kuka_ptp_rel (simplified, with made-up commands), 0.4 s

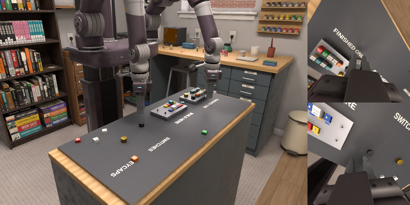R joints 0 24 41 107 4 6 -46, 355 -185 912, 1 1 -100, 66 -75 0, 27. L joints -7 43 26 83 -1 27 45, 485 137 914, 1 1 -100, 60 -80 0, 17. Torso joints 799. Base. Camera 917 -755 1283, -60 69 -40, 75 66 1

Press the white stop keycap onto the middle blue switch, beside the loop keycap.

R: PTP_REL {A1 22.41, A2 1.92, A3 -1.45, A4 -2.84, A5 0.40, A6 2.29, A7 8.07}
L: PTP_REL {A1 -12.85, A2 -2.78, A3 2.01, A4 3.47, A5 0.30, A6 -2.87, A7 42.72}
L: GRIP(0.0)
